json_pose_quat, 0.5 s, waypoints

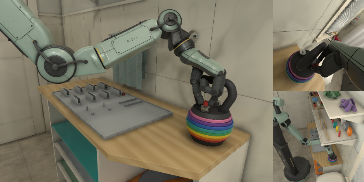R 243 -659 152, -2 -4 -100, -37 -93 5, 1, tips 20 40 148, 21 69 150, 8 52 85, -13 48 75. Base. Camera -331 -515 345, 95 13 -29, 14 -99 1
{"arm": {"position": [0.243, -0.659, 0.152], "rotation": [0.023, 0.982, -0.189, -0.006], "gripper": 0.001, "thumb": [0.020, 0.040, 0.148], "index": [0.021, 0.069, 0.150], "middle": [0.008, 0.052, 0.085], "ring": [-0.013, 0.048, 0.075]}, "base": [0.000, 0.000, 0.000]}

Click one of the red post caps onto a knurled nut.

{"arm": {"position": [0.242, -0.659, 0.153], "rotation": [0.024, 0.982, -0.188, -0.005], "gripper": 0.000, "thumb": [0.020, 0.043, 0.147], "index": [0.023, 0.067, 0.150], "middle": [0.008, 0.052, 0.083], "ring": [-0.013, 0.048, 0.074]}}
